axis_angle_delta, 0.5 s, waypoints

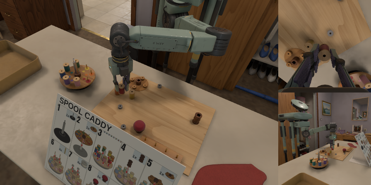R 692 -23 109, 0 0 -100, 82 -57 0, 26. Base. Camera 1168 325 709, -60 -32 -73, -52 85 5

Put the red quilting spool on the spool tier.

position: 0.5 -17.9 1.4; rotation: -0.88 -0.11 0.47 0.4; gripper: 1.9
